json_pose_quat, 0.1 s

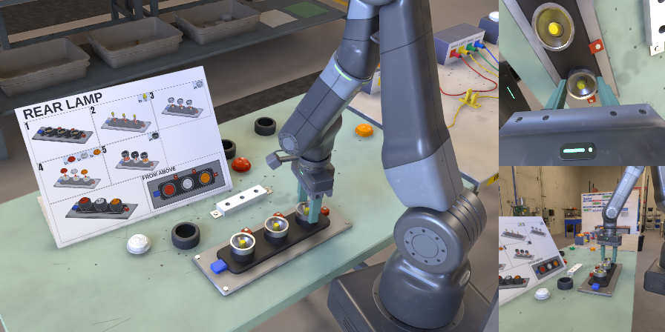R 348 83 915, 0 0 -100, 100 -6 0, 49. Base. Camera -429 561 1700, 74 -32 -60, -38 -92 2
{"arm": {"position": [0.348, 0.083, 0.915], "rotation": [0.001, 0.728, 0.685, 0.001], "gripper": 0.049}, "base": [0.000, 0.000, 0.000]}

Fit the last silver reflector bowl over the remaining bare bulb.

{"arm": {"position": [0.348, 0.083, 0.912], "gripper": 0.043}}
